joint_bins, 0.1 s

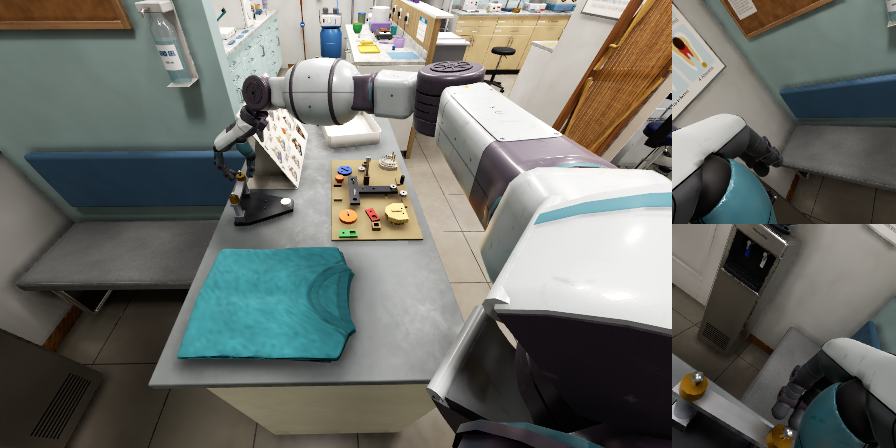R joints 109 54 -94 76 109 -51 -34, 849 -346 113, 0 0 -100, 67 74 0, 33, tips 21 31 153, 33 85 155, 9 84 155. L joints 106 39 -45 106 61 -111 49, 720 175 467, 1 0 -100, -100 0 -1, 119, tips 22 14 152, 30 -130 154, 6 -130 154. Torso joints 484. Base. Head -47 45. Camera 168 -59 570, 48 -51 -71, -73 -68 0

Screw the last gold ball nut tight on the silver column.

128 128 128 128 128 128 128 47 128 129 128 128 127 128 128 127 128 128 128 128 128 128 128 128 255 128 128 128 128 128 128 128 128 128 128 128 128 128 128 128
